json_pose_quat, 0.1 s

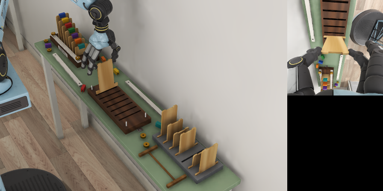R 569 -6 229, 1 3 -100, -100 -7 -1, 76, tips 0 -51 176, 30 95 176, 0 48 178, -30 95 176. Base. Camera -60 -1420 1284, 40 66 -63, 86 -51 0
{"arm": {"position": [0.569, -0.006, 0.229], "rotation": [0.012, -0.730, 0.683, 0.006], "gripper": 0.076, "thumb": [0.000, -0.051, 0.176], "index": [0.030, 0.095, 0.176], "middle": [0.000, 0.048, 0.178], "ring": [-0.030, 0.095, 0.176]}, "base": [0.000, 0.000, 0.000]}

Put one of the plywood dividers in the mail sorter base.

{"arm": {"position": [0.577, 0.015, 0.218], "rotation": [0.016, -0.730, 0.684, 0.010], "gripper": 0.061, "thumb": [0.000, -0.029, 0.173], "middle": [0.000, 0.016, 0.171]}}
